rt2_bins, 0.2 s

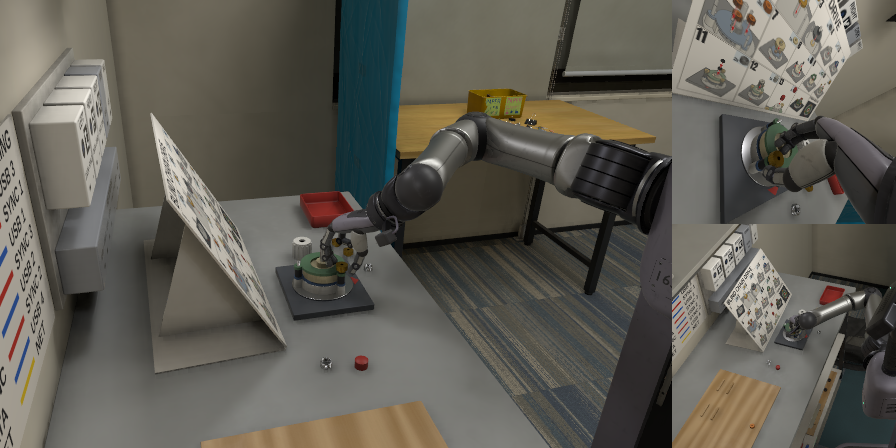R 394 -404 76, 5 -11 -99, 42 -90 12, 26, tips 12 20 104, 20 59 105, 6 57 105, -9 34 56. Base. Camera 872 262 546, -51 -74 -43, -83 56 4

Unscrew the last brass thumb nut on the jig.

0 128 128 128 127 127 127 170 128 128 128 128 128 128 128 128 128 128 128 128 128 128 128
